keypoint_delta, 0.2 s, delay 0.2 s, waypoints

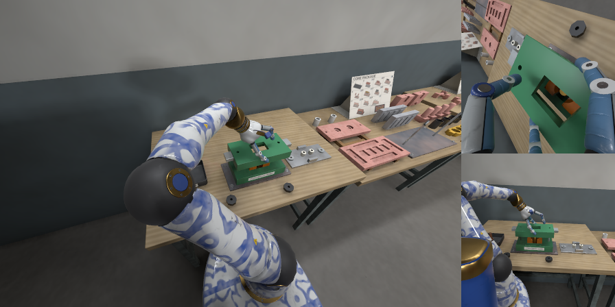R 141 436 483, 64 75 20, -71 67 -22, 112, tips 0 -40 148, 71 30 147, -70 29 147. Base. Head -18 46. Camera 604, 0 72 70, 100 0 0

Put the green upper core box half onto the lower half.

R499503500490511496511491502t500501500i462490505m539489504 B500500500 E502500
